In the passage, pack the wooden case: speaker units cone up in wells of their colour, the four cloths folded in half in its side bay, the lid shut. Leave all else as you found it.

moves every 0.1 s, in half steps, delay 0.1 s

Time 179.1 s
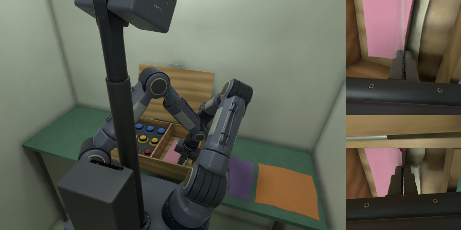C532 R524698494468594511589534469002e558592430 L510698451468594511589534469002e485580429

hold
L498502499
hold
L498500499
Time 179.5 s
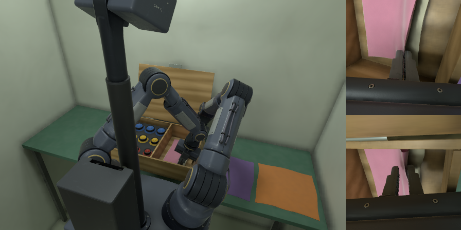C532 R525698494468594511589534469019e558592430 L510698451468594511589534469007e485580430

hold
hold
hold
hold
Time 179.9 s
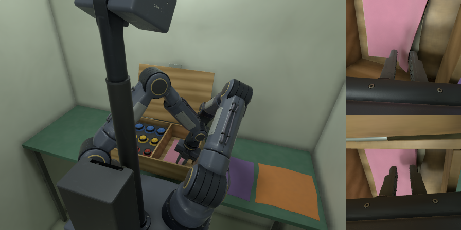C532 R525698494468594511589534469020e558592430 L510698451468594511589534469020e485580430

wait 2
R503486495 L504486498501500498500
R509470494499500497500 L508470495500500496500
R513452494497500493500 L512452491500500493500
R514442492495500492500 L514442492498500492500
